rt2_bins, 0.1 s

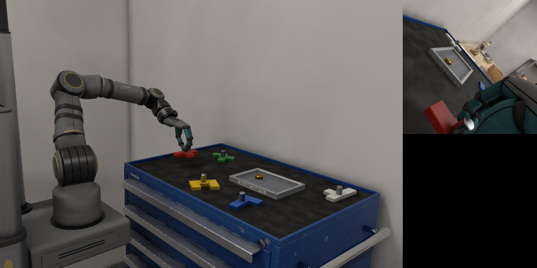R 454 5 70, 2 -30 -95, 7 -95 30, 9, tips 13 29 104, 19 50 105, 5 50 105. Base. Camera -371 -1009 437, 64 73 -24, 75 -66 3

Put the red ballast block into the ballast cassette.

0 128 125 128 128 128 133 255 128 128 128 128 128 128 128 128 128 128 128 128
